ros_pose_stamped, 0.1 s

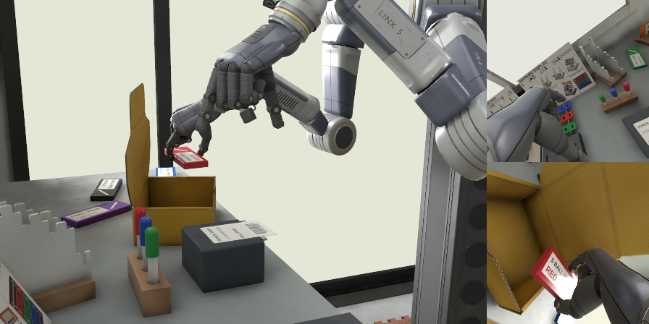R 474 -164 131, 9 -47 -88, 98 20 0, 32, tips 15 14 124, 15 78 125, 6 44 62, -10 42 56, -22 42 51. L 452 340 296, 4 -3 -100, -97 -26 -3, 72, tips 15 12 123, 15 -105 124, 6 -43 75, -10 -40 66, -21 -39 60. Base. Camera 614 1130 444, -20 -95 -25, -98 20 0
right_pose: {position: {x: 0.4744, y: -0.1644, z: 0.1313}, orientation: {x: 0.615, y: 0.750, z: -0.156, w: 0.189}}
right_gripper: {position: 0.0324}
right_thumb: {thumb_x: 0.0151, thumb_y: 0.0141, thumb_z: 0.1242}
right_index: {index_x: 0.0153, index_y: 0.0784, index_z: 0.1253}
right_middle: {middle_x: 0.0060, middle_y: 0.0445, middle_z: 0.0625}
right_ring: {ring_x: -0.0101, ring_y: 0.0423, ring_z: 0.0559}
right_little: {little_x: -0.0221, little_y: 0.0416, little_z: 0.0507}
left_pose: {position: {x: 0.4515, y: 0.3399, z: 0.2957}, orientation: {x: -0.792, y: 0.610, z: -0.026, w: 0.002}}
left_gripper: {position: 0.0718}
left_thumb: {thumb_x: 0.0151, thumb_y: 0.0123, thumb_z: 0.1230}
left_index: {index_x: 0.0155, index_y: -0.1055, index_z: 0.1238}
left_middle: {middle_x: 0.0060, middle_y: -0.0435, middle_z: 0.0747}
left_ring: {ring_x: -0.0097, ring_y: -0.0401, ring_z: 0.0664}
left_little: {little_x: -0.0211, little_y: -0.0391, little_z: 0.0601}
base: {forward: 0.0000, left: 0.0000, turn_left: 0.000}

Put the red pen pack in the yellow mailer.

right_pose: {position: {x: 0.4800, y: -0.1200, z: 0.1307}, orientation: {x: 0.677, y: 0.696, z: -0.168, w: 0.173}}
right_gripper: {position: 0.0170}
right_thumb: {thumb_x: 0.0161, thumb_y: 0.0326, thumb_z: 0.1213}
right_index: {index_x: 0.0170, index_y: 0.0601, index_z: 0.1223}
right_middle: {middle_x: 0.0060, middle_y: 0.0445, middle_z: 0.0624}
right_ring: {ring_x: -0.0106, ring_y: 0.0418, ring_z: 0.0565}
right_little: {little_x: -0.0218, little_y: 0.0416, little_z: 0.0506}
left_pose: {position: {x: 0.4513, y: 0.3399, z: 0.2958}, orientation: {x: -0.792, y: 0.610, z: -0.025, w: 0.002}}
left_thumb: {thumb_x: 0.0150, thumb_y: 0.0120, thumb_z: 0.1231}
left_index: {index_x: 0.0157, index_y: -0.1056, index_z: 0.1242}
left_middle: {middle_x: 0.0057, middle_y: -0.0430, middle_z: 0.0754}
left_ring: {ring_x: -0.0098, ring_y: -0.0401, ring_z: 0.0662}
left_little: {little_x: -0.0209, little_y: -0.0392, little_z: 0.0602}
